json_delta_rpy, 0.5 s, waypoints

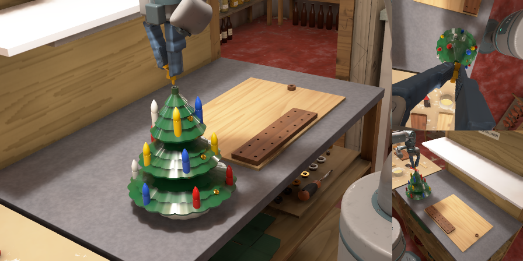R 399 312 318, 0 -1 -100, -99 -17 0, 9. Camera -447 891 690, 72 -53 -45, -61 -79 -6

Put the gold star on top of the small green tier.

{"arm": {"position": {"x": 0.1, "y": -2.7, "z": -18.6}, "grip": 0.00}}
